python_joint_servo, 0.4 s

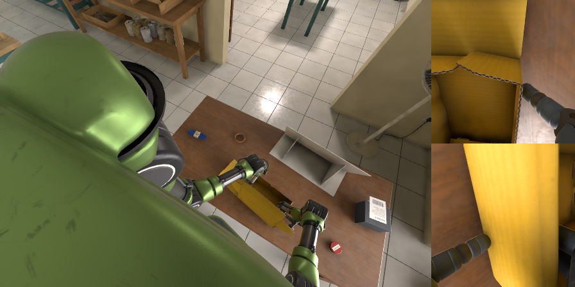R joints -9 4 65 -5 -74 -80, 423 -98 807, -7 57 -82, 5 82 56, 29, tips 0 -22 129, 12 24 132, -12 24 133. L joints -15 -3 80 -1 -41 -166, 460 104 844, -10 -12 -99, 99 -6 -9, 104, tips 0 28 146, 12 -92 134, -12 -93 134. Torso joints 822. Base. Camera 79 45 1810, 35 34 -88, 70 -72 0
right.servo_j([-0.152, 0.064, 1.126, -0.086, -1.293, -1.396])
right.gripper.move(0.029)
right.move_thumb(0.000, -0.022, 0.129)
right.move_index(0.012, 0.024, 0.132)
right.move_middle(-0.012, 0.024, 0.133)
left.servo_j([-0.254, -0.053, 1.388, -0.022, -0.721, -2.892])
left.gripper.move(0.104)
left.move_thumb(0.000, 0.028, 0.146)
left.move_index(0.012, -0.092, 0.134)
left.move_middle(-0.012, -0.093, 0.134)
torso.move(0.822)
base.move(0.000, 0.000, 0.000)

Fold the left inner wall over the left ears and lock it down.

right.servo_j([-0.147, 0.068, 1.123, -0.075, -1.293, -1.405])
right.gripper.move(0.006)
right.move_thumb(0.000, -0.005, 0.121)
right.move_index(0.012, 0.007, 0.125)
right.move_middle(-0.012, 0.009, 0.125)
left.servo_j([-0.261, -0.090, 1.381, -0.047, -0.617, -2.860])
left.gripper.move(0.089)
left.move_thumb(0.000, 0.025, 0.145)
left.move_index(0.012, -0.083, 0.138)
